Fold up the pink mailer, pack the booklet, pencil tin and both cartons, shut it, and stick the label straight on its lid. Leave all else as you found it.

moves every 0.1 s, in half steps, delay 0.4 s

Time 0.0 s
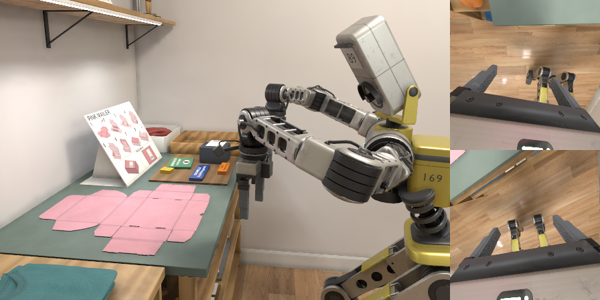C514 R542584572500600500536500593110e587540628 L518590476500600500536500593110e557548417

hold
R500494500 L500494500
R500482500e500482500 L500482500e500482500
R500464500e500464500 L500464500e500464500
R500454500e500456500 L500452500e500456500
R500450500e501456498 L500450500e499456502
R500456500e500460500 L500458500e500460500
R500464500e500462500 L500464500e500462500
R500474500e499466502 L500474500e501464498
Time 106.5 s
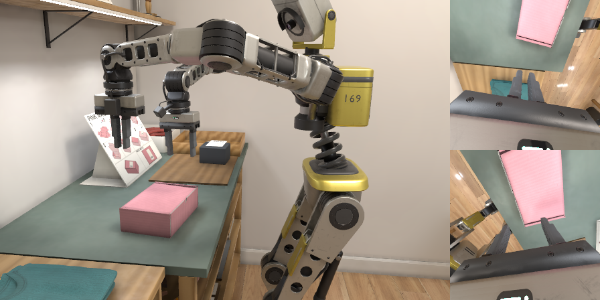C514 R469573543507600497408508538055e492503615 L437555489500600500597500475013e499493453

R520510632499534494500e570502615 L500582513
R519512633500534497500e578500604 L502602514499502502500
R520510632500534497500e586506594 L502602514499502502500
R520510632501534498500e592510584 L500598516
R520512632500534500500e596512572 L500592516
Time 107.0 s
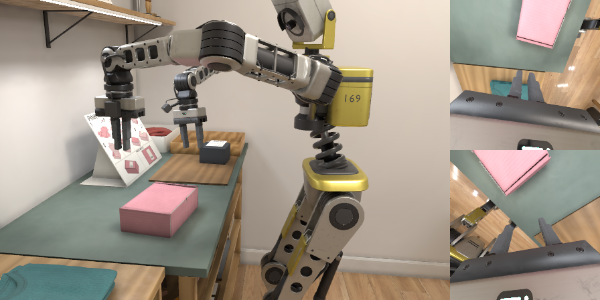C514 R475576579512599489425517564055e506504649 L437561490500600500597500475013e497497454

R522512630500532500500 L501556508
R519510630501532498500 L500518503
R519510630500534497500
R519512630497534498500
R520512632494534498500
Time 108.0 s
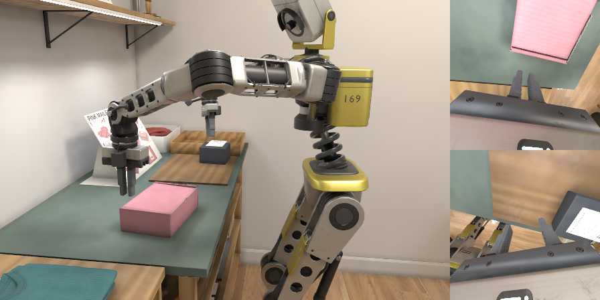C514 R487582652504597478480522595055e556513678 L437588494500600500597500475013e493507457

R514508604479528501500
R511508583482522501500e461500497
R510508574483520502500e448502492
R506504556488516503500e451510491
R503502528e473510496
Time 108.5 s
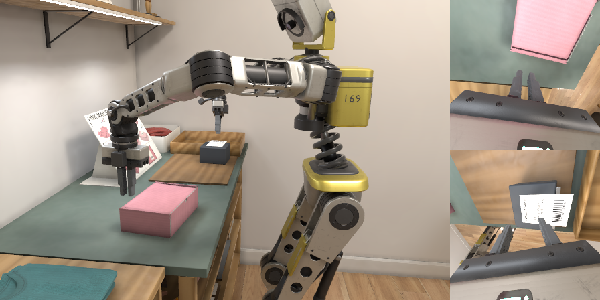C514 R493585687495592461510540591055e557515678 L437588494500600500597500475013e493507457

R501500508e493506499
R499500502
hold
hold
hold
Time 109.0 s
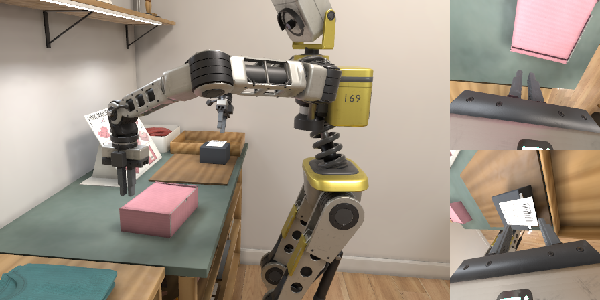C514 R495586701488586451520550584055e548517677 L437588494500600500597500475013e493507457

R491538483500496500500
R482572465500494500500
R485568465
R493542477500498500500
R497512485
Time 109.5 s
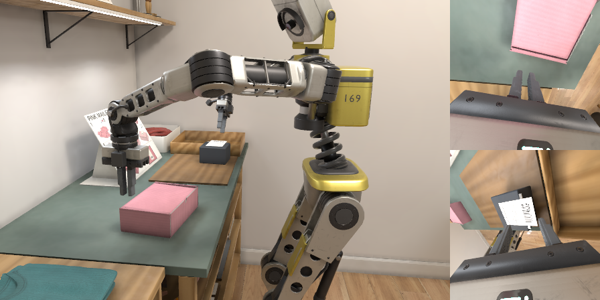C514 R494589699489587451519550584055e547518677 L437588494500600500597500475013e493507457

R498490490
R498480493
R499480494500500500493
R501484498
R502488501500500500485
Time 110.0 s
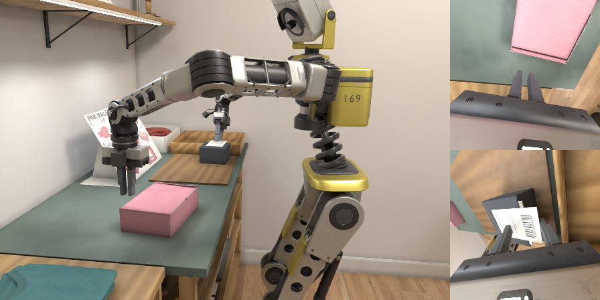C514 R492599693490587451518550585055e546520676 L437588494500600500597500475013e493507457

R501488508
R502488510500500500482
R501488508
R501488508500500500484
R501492506
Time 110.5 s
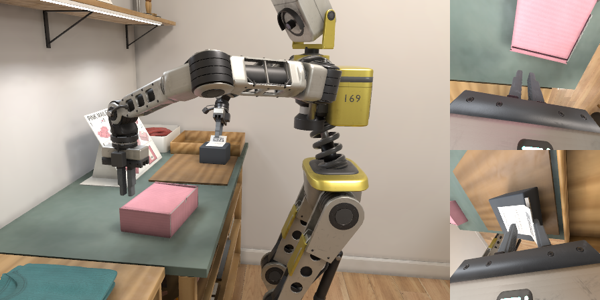C514 R492594693490587452518549585034e548519677 L437588494500600500597500475013e493507457

R500494500
R499484494
R498468490
R497458482
R496450473
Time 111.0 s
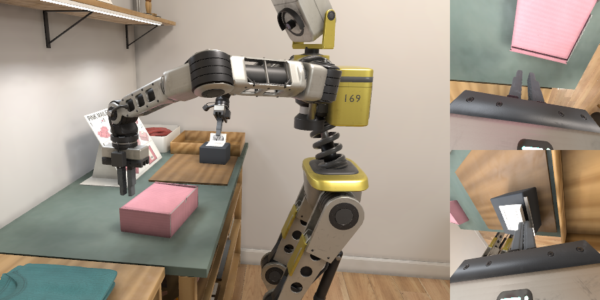C514 R492592695490587452518549585000e548518677 L437588494500600500597500475013e493507457

R494428469
R494416469
R498444480
R499482494
hold
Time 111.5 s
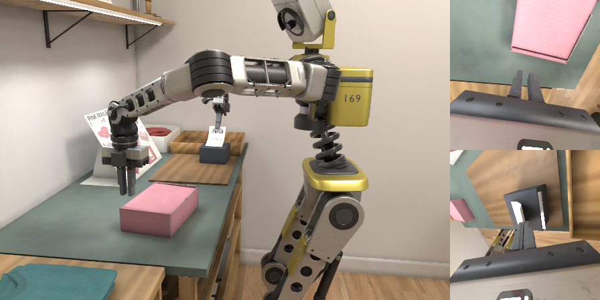C514 R491578689490587452518549585000e556515678 L437588494500600500597500475013e493507457

hold
R471496453492514501500
R441494407486530504500
R435492389486536504500
R442492387488536506500
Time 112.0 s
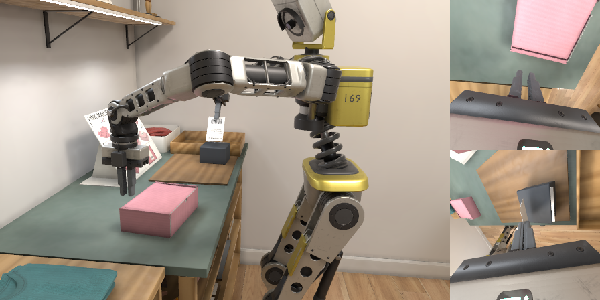C514 R491571687490587452518549585000e559514678 L437588494500600500597500475013e493507457

R449494385489538507500
R454496381491538505500
R457498378493538505500
R458498379495538503500
R463498383496536505500
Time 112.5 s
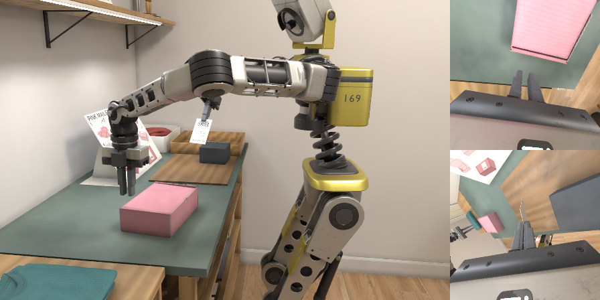C514 R475570658470581449540559570000e562515679 L437588494500600500597500475013e493507457

R468500390498534503500e453492495 Le502500501
R473500393498532503500
R474496398498530503500
R478500396499532502500e413504477 Le500498500
R477500392500534500500e396520463 Le500498500
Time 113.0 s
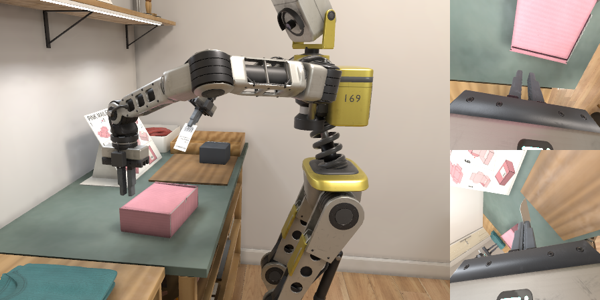C514 R464570627452578459560563550000e555514678 L437588494500600500597500475013e493507457

R476500383500536500500
R477498379499538502500
R479498376499540502500
R482500375499538502500e383546378
R486502373499538502500e403576358
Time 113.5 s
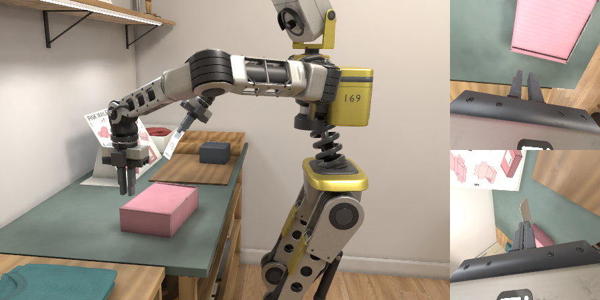C514 R457570597442578476571563530000e528516669 L437588494500600500597500475013e493507457

R492506373499538502500e428596343
R497512372500536503500e461614328
R505518376502534504500e494614321
R511526383501532506500e522594328
R518544404501528506500e541578359
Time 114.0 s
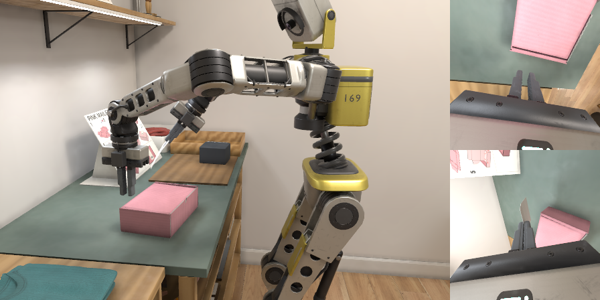C514 R452570562436577498577564502000e499532634 L437588494500600500597500475013e493507457

R522560428502520504500e552568396 L502502510
R527566460e552558444 L508508547
R529564483500500503500e545550482 L514512585
R525556494e537540496 L517516601
R519546495e530532498 L518516599
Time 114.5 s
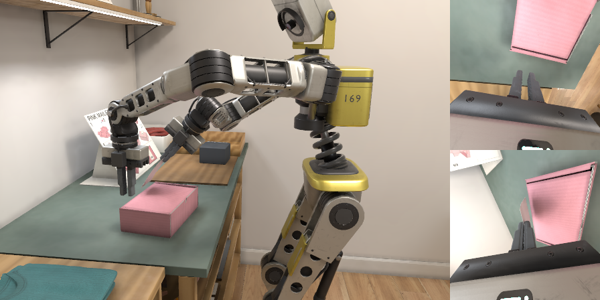C514 R455580533436575517573566481000e505557593 L437588495500600500597500475013e493507458

R514534496e522522498 L518516596
R508524499e517514498 L515514587
R503512500e512510497 L509508553
R500506500e510508498 L502504520
hold
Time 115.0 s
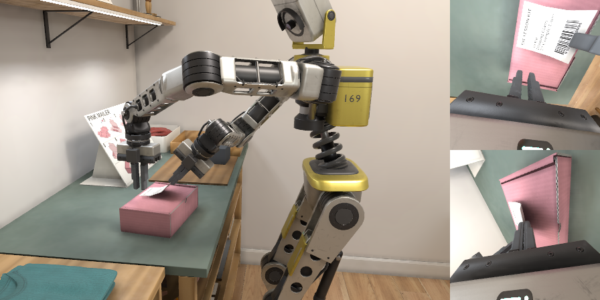C514 R462594530435574517572567481000e514567590 L442592520500600500597500475013e487509472

hold
R502500501 L502502504
R507500501500498500500 L513512526
R514502501500494500500e512512504 L522522546
Re513512503 L518530535498500499500
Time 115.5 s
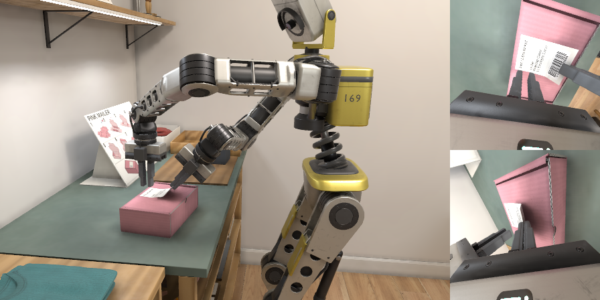C514 R462595530435574517572567481000e516569589 L443594527500600500597500475013e486509477

L507534511500500497500
L500534500500500497500
L498526499500500500500
L500516500501500506500
R501500498501500498516 L500516500502500510500
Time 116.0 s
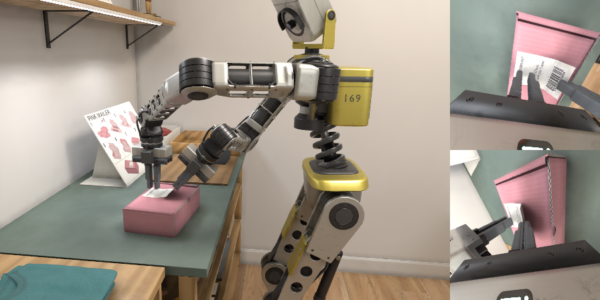C514 R464596531435574515572567483000e518571590 L447600534501600499597499475013e485513482

R501498498 L500516500503502512500
R507492501498498499500e511510499 L500514500504502511500
R527476514498488499500e532530515 L500516500502500507500
R545462533500476500503e548542536
R541462561500462500500e553544571
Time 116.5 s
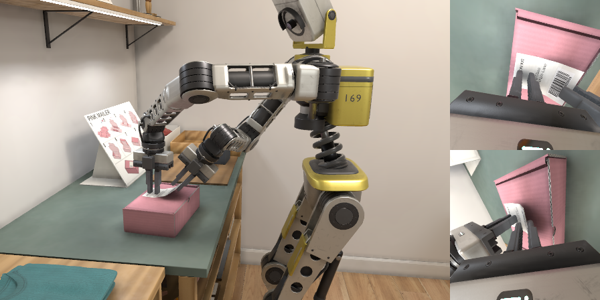C514 R464595531435574516572567483016e518570590 L446602534494600501597505475013e485513481

R529470585500452500510e541530612 L503512500
R522474597500446500500e527510642 L507498498
R522474600500444500521e523486657 L518486497501500498500
R525472600502442501500e530464665 L544488489499500489500e504480485
R525474594502446501500e537446658 L565502483495500481500
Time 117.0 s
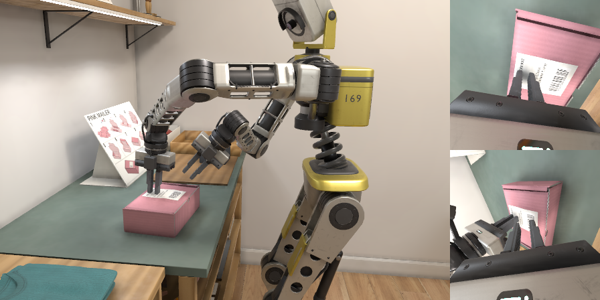C514 R474587543433575497574567503029e530580605 L447602534492600501596509475013e485513480

R515484558500466500500 L547518486496500486500
L517526495
L501518498502500504500
R497502500 L501516498502500510500
L500516497503500512500
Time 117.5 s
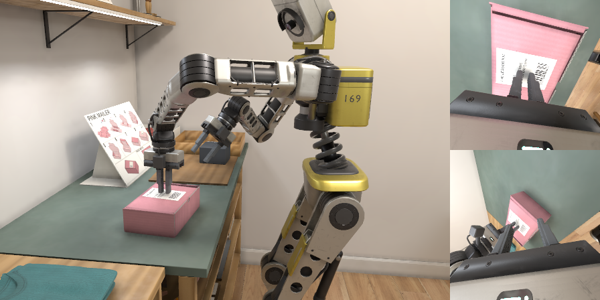C514 R480580567442574467564567537050e538571644 L457602531501600499597499474013e486510477

L501512498502500510500
L504496498501500506500
L511482496500500500500
L523486493498500490500
L533502493495500481500
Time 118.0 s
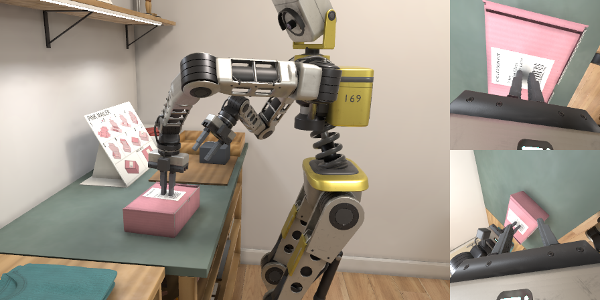C514 R480580567442574467564567537050e538571644 L457602531492600502596508475013e486509475

L522520495497500485500
L507528498
L501518498501500506500
L501516498502500510500
L501516498504500511500e504508485
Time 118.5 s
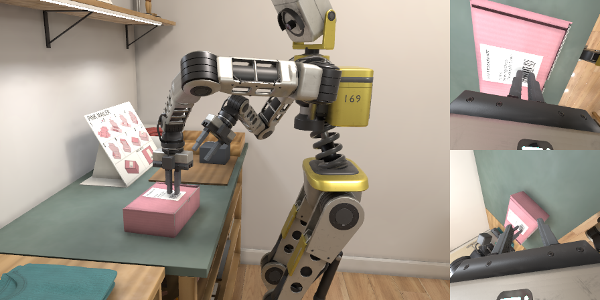C514 R480580567442574467564567537050e538571644 L463602530501600499597499475013e487509473

L501508498502500510500e504508485
L498470490
L492428478498500499500
L480408458498500496500
L472416436499500494519
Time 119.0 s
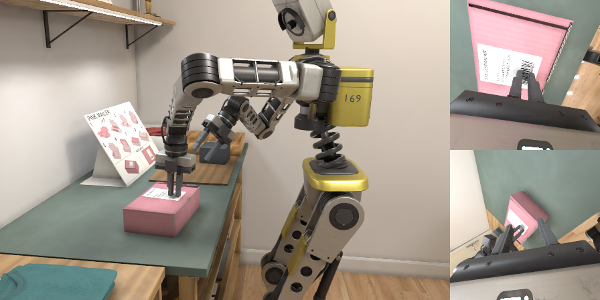C514 R480580567442574467564567537050e538571644 L463602530493600502596508475013e487510471

L463426422499500494500
L459432413498500493540e532474454
L458436412498500493538e531474461
L461440418499500494500
L476464450
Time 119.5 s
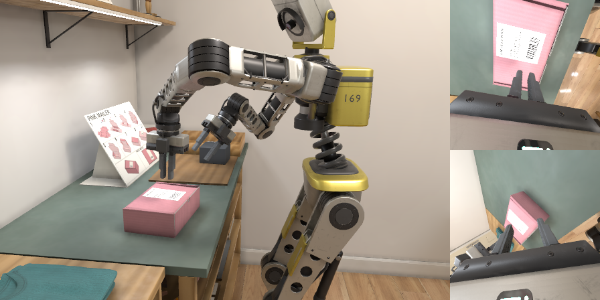C514 R480580567442574467564567537050e538571644 L457581516496600501597504475032e494500458

L493488484
hold
hold
hold
hold
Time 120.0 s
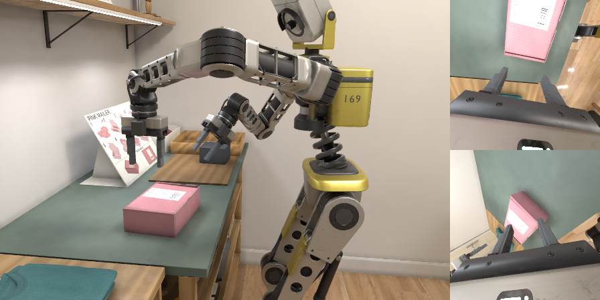C514 R480580567442574467564567537050e538571644 L449569500500600501597500474070e499497451

hold
hold
hold
hold
hold
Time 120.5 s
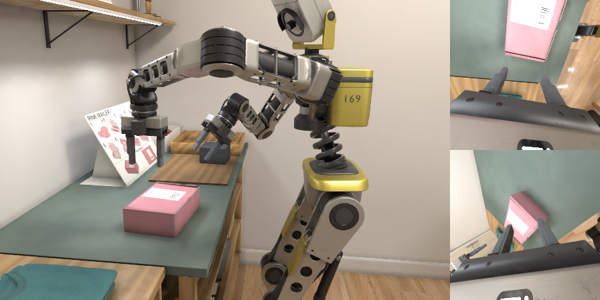C514 R480580567442574467564567537050e538571644 L449569500500600500597500474070e499497451

hold
hold
hold
hold
hold
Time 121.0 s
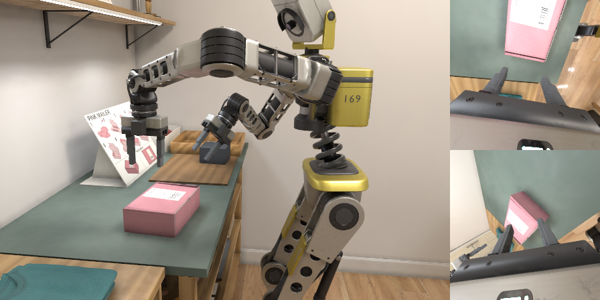C514 R480580567442574467564567537050e538571644 L449569500500600500597500474070e499497451

done
